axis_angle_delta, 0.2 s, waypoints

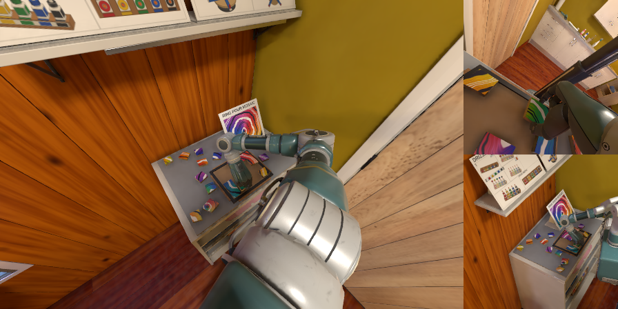R 283 -401 913, -2 1 -100, -95 31 2, 28, tips 15 17 124, 15 75 125, 7 45 63, -10 43 56, -22 41 51. Base. Head -53 49. Camera 99 -68 1557, 39 -52 -76, -80 -60 0

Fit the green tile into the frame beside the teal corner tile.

position: -0.3 0.0 -1.4; rotation: 0.32 -0.89 -0.32 0.8; gripper: 1.4; thumb: 0.1 0.8 -0.1; index: 0.1 -0.7 -0.1; middle: 0.0 0.0 0.1; ring: 0.0 -0.1 0.0; little: 0.0 0.0 0.0
base: -0.1 0.0 0.0
head: 0.1 -0.1
